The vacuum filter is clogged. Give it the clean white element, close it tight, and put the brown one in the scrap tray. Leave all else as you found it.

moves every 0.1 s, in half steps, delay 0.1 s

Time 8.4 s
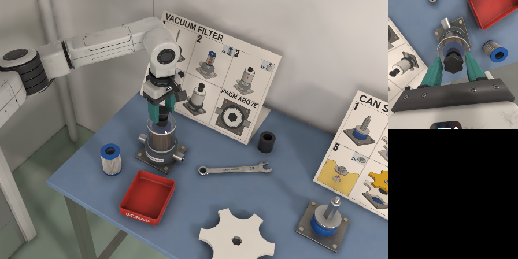C547 R490722469500600500425500434050e410670448

R501500498500608500500e499490502
R500500500500608500500
R500500500500610500500
R500498500500610500500e499490502
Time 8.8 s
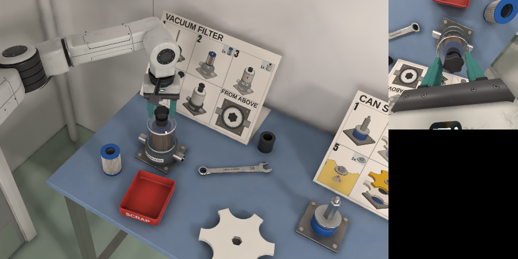C547 R490722469500600500400500508050e410668448

R498498499500608500500
R498498499500608500500
R501500498500608500500e499490502
R501500498500610500500
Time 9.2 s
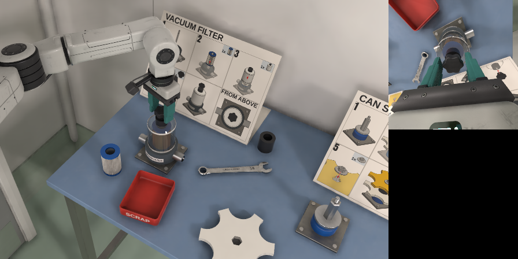C547 R489722469500600500436500577050e409666449

R500500500500610500500
R500498500500608500500e497488501
R500498500500608500500
R500498500502608501500
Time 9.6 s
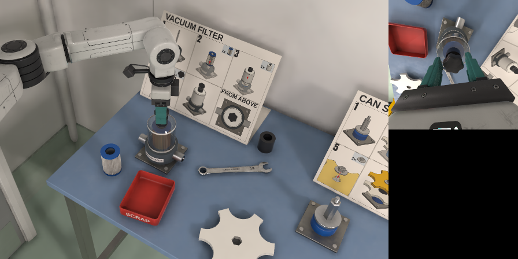C547 R490721469500600500510500600050e409664449

R500502500500610500500
R500500500500610500500e497490501
R500500500500608500500
R501498498500608500500
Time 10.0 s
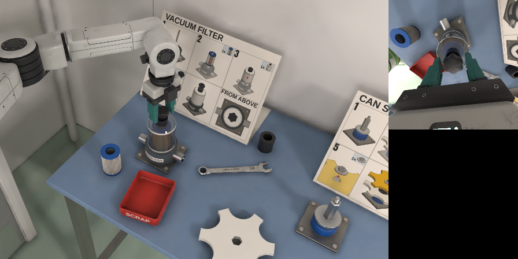C547 R489722469500600500578500562050e409663449

R500498500500608500500
R498498499500610500500e496494500
R498498499500604500460
R500500500500574500460
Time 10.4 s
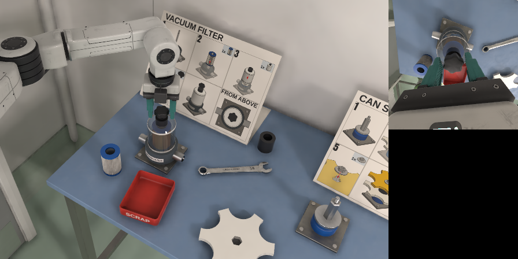C547 R489722469500600500599500488050e409662449

R502500501500542500460
R500500500500518500460
R500498500501504498461
hold
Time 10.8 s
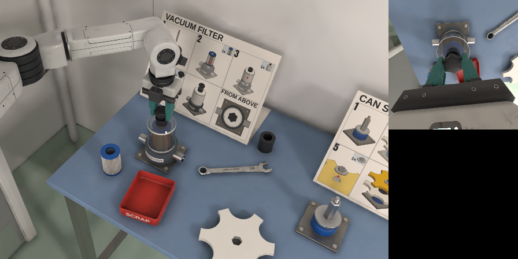C547 R490722469500600500592500461036e409662449

hold
hold
R501498498500500500500
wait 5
R499496497
hold
hold
R499496497500456500500e502496501
R499496497500410500500
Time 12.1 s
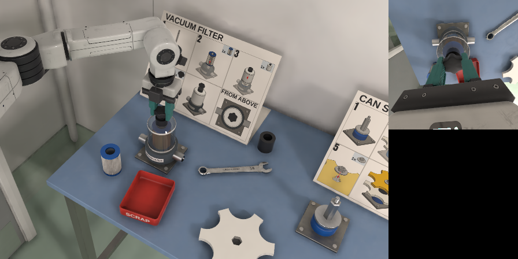C547 R490722469500600500592500461036e409662449

R501496498500390500500e498500499
R501496498500390500500
R501496498500388500500e498500499
R501496498500388500500
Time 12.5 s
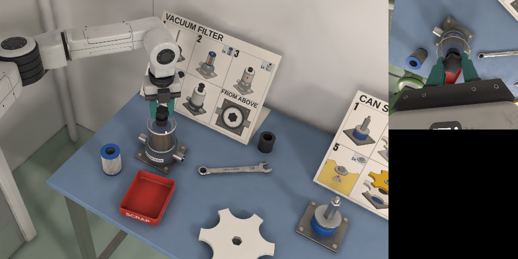C547 R489722469500600500595500530036e409663449

R501496498500390500500
R501496498500390500500e498502499
R501496498501390498500
R501496498501390498500
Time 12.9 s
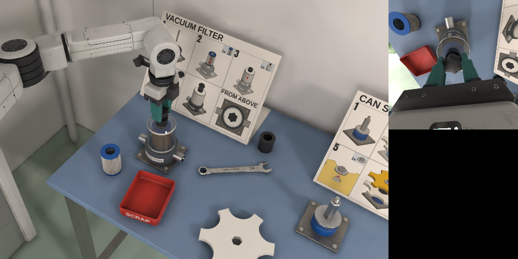C547 R489722469500600500544500590036e409664449

R501496498501390498500e500504500
R501496498501390498500
R501496498501390498500
R501496498500390500500e498504499
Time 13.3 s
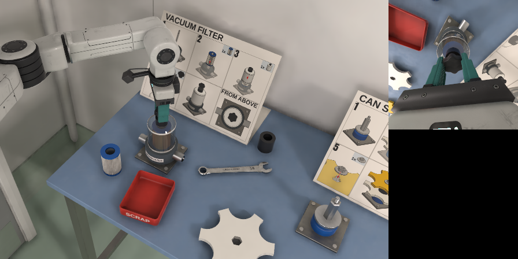C547 R489722469500600500466500594036e409665449

R501496498500390500500
R501496498500390500500
R501496498500390500500e501508498
R501496498500388500500
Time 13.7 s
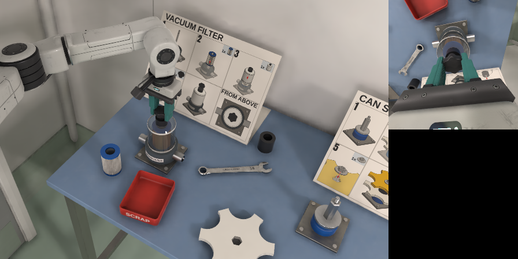C547 R489722469500600500409500540036e409667449

R501496498500388500500e503504499
R501496498500390500500
R501496498500390500500
R501496498500390500500e501508498
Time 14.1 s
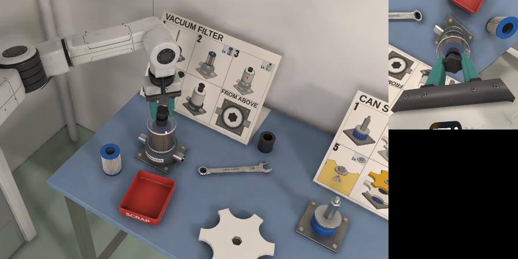C547 R490722469500600500408500462036e410668448

R501496498500390500500
R501496498500390500500
R501496498500390500500e501508498
R499496497500396500514
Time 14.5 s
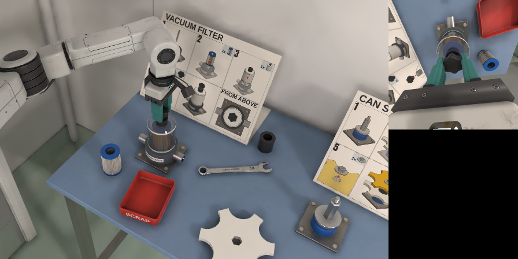C547 R490721469500600500463500407036e410671448

R499496497500430500500
R499496497500470500500
hold
hold
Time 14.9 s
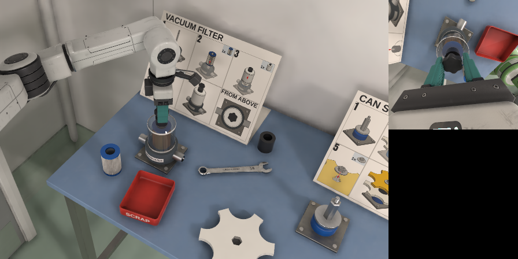C547 R490721468500600500514500401046e410672447

R499500502500500500500
hold
hold
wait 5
R499500502500544500500e497494501
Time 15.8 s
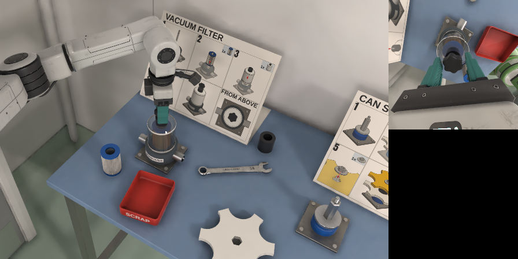C547 R490721469500600500515500401050e410672447

R499500502500588500500
R498500499500608500500e492486503
R499500497500608500500
R500500500500608500500
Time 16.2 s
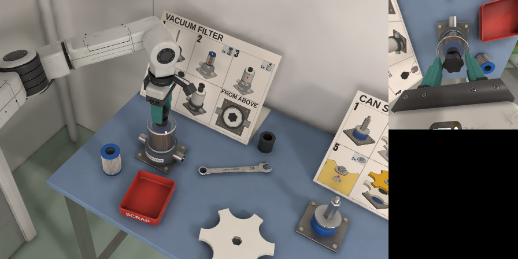C547 R489721469500600500455500410050e410670448

R500500500500610500500e501488503
R500500500500610500500
R500498500500610500500
R501500498500608500500e499490502
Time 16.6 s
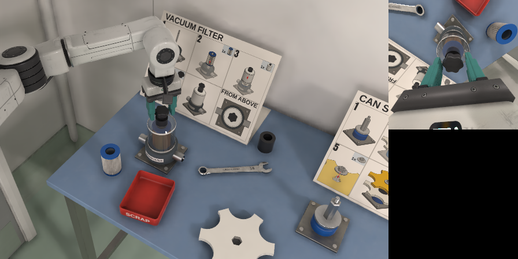C547 R489721469500600500405500469050e409668448

R501500498500608500500
R498498499500610500500
R500500500500610500500e499490502
R500498500500610500500
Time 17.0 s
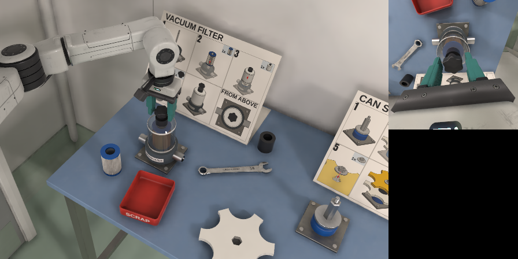C547 R489721469500600500412500547050e409667449

R500498500500608500500
R498500499500608500500e497492501
R500500500502610501500
R500498500502610501500
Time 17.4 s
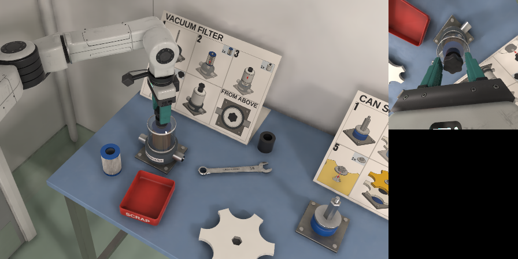C547 R489722469500600500472500596050e409665449

R501498498500610500500e502494501
R500498500500608500500
R500500500500608500500e497490501
R500502500500610500500
